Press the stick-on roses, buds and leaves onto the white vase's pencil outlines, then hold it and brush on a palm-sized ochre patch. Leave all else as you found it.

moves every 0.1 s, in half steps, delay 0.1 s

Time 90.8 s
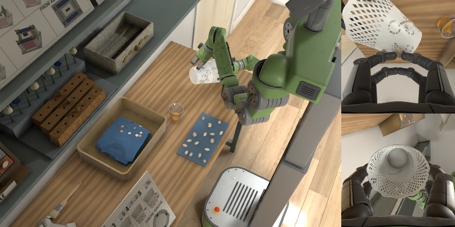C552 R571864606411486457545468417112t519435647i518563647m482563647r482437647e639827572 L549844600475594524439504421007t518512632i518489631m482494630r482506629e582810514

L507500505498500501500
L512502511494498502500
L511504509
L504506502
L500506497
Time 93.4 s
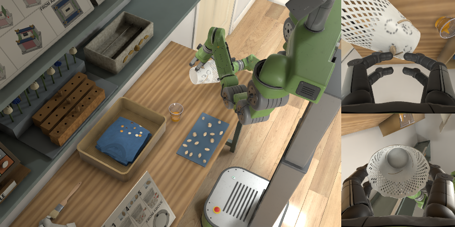C552 R571864606411486457545468417112t518435647i518563647m482564647r482437647e639827572 L548846600474594521440502420020t518518631i518482630m482482630r482518631e582809514

Ri501457501m501460501r501537501 L503488497
Ri501456501m501460501r501537501 L508490504
Ri501456501m501460501r501537501 L514496507
Ri501457501m501460501r501537501 L510504505
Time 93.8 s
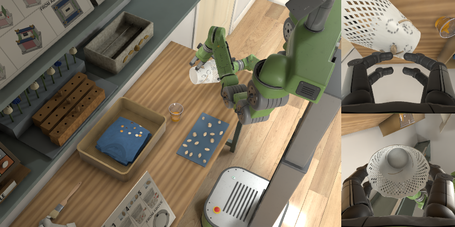C552 R571864606411486457545468417112t518435647i518563647m482564647r482438647e639827572 L548845600474594521440502420020t518518631i518482630m482482630r482518631e582809515

Ri501457501m501460501r501537501 L504508499
Ri501457501m501460501r501537501 L502508496
Ri501456501m501460501r501537501
Ri501456501m501460501r501537501
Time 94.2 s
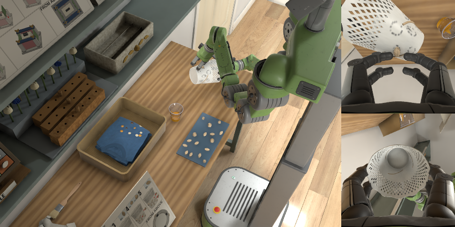C552 R571864607411486457545468417112t518435647i518563647m482564647r482438647e639827572 L549847601474594521440501420020t518518631i518482630m482482630r482518631e583809515

Ri501457501m501460501r501537501
Ri501457501m501460501r501537501 L500498497
Ri501457501m501460501r501537501
Ri501457501m501460501r501537501
Ri501457501m501460501r501537501 L498498494
Ri501457501m501460501r501537501 L495498491
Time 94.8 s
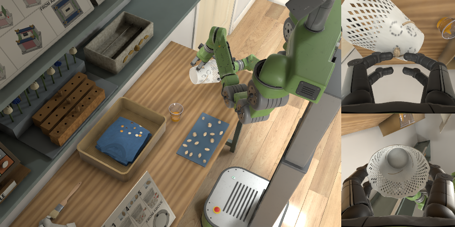C552 R571864607411486457545468417112t518435647i518563647m482564647r482438647e639827572 L549847601474594521440502420020t518518631i518482630m482482630r482518631e583809515

Ri501457501m501460501r501537501 L495498491
Ri501457501m501460501r501537501 L496498493
Ri501457501m501460501r501537501
Ri501457501m501460501r501537501
